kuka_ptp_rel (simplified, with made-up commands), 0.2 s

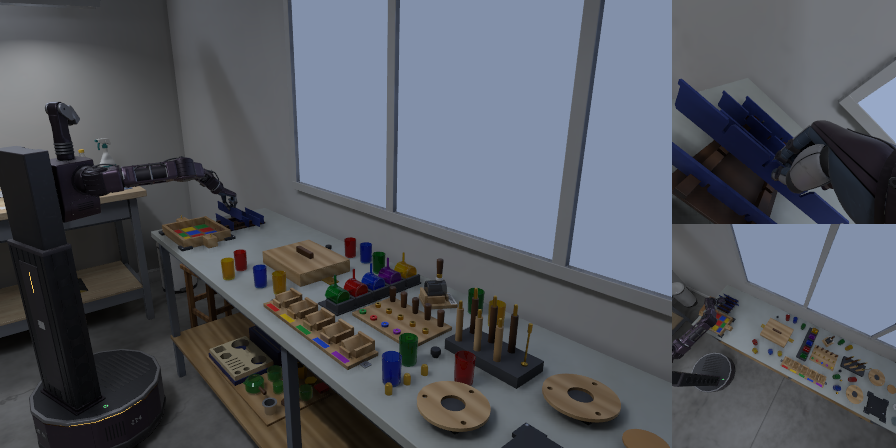R joints 95 35 -116 74 56 -52 80, 664 -222 96, 8 -3 -100, 94 -34 9, 0, tips 13 34 104, 20 43 106, 5 43 105, -8 33 50, -16 31 48. Torso joints 633. Base. Camera -908 -1891 732, 79 53 -31, 55 -83 -2

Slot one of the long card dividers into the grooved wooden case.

PTP_REL {A1 3.67, A2 5.00, A3 -1.17, A4 13.69, A5 -3.59, A6 -5.65, A7 6.85}
